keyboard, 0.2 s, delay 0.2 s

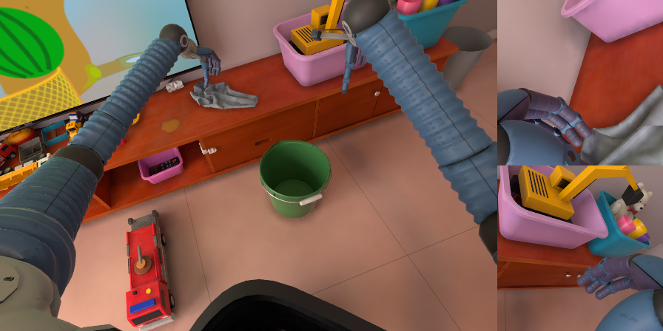R 229 504 648, 0 100 0, 44 0 90, 116, tips 15 -27 139, 23 111 142, 6 111 142, -11 111 137. L -226 639 882, 1 100 -1, -45 -1 -89, 60, tips 15 -4 143, 23 -79 142, 6 -79 142, -10 -80 137. Camera 1160, -10 81 58, 99 12 0

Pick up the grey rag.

L> d3 f25 w10 x1
